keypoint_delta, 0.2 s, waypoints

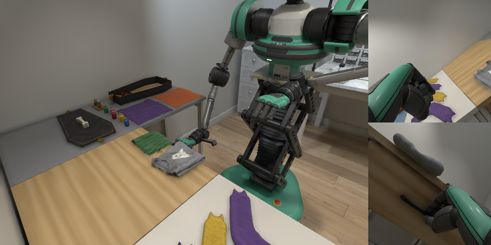R -63 666 804, -54 58 -62, -37 -82 -44, 4, tips 15 37 124, 16 56 125, 4 56 125, -13 55 122, -28 53 109. L 210 366 601, -48 82 -32, 68 58 45, 0, tips 21 -44 80, 17 -47 124, 6 -44 74, -10 -40 66, -23 -38 60. Base. Camera 1330, -2 50 87, 100 5 0

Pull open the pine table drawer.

R500500501498496498501503502t505532484i503480492m501491495r501494498l500500500 L500500500t500500500i499499500m500500501r500500501l500500500 B500500500
